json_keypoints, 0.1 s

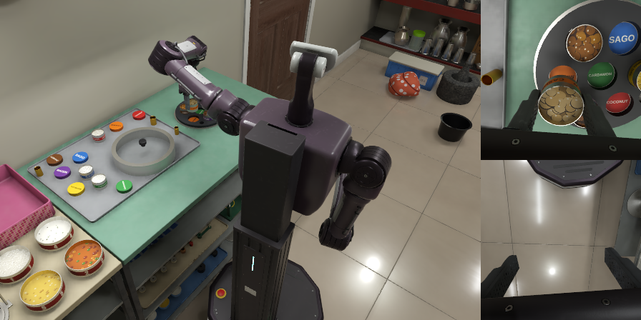R 365 -88 731, 0 0 -100, 0 100 0, 110. L 335 606 900, 0 0 -100, 100 -4 0, 51. Base. Camera -797 -281 1851, 65 36 -67, 51 -86 3
{"right": {"points": [364.8, -88.2, 851.2, 364.5, -153.5, 731.3, 364.5, -23.5, 731.0]}, "left": {"points": [335.7, 605.9, 1019.6, 370.6, 604.2, 899.5, 299.7, 606.9, 899.8]}, "base": [0.0, 0.0, 0.000]}

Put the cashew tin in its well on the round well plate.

{"right": {"points": [364.3, -88.4, 851.3, 364.2, -153.6, 731.3, 364.2, -23.6, 731.2]}, "left": {"points": [338.0, 605.1, 1003.9, 369.7, 603.9, 884.0, 306.7, 606.2, 883.9]}, "base": [0.1, 0.1, 0.000]}
